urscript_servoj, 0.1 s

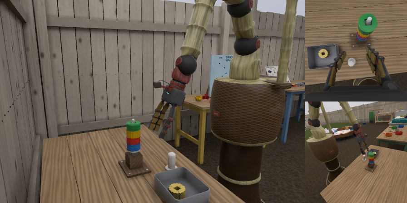R joints -24 34 21 101 -76 11 -84, 635 217 169, 39 -3 -92, 1 -100 4, 71. Torso joints 320. Camera 937 979 474, -33 -92 -22, -94 34 0
servoj([-0.4260, 0.5973, 0.3702, 1.7593, -1.3189, 0.1991, -1.4594])
rq_move(117)
set_torso([0.320])

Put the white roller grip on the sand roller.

servoj([-0.4135, 0.7995, 0.0246, 1.9183, -0.8441, 0.1777, -1.9678])
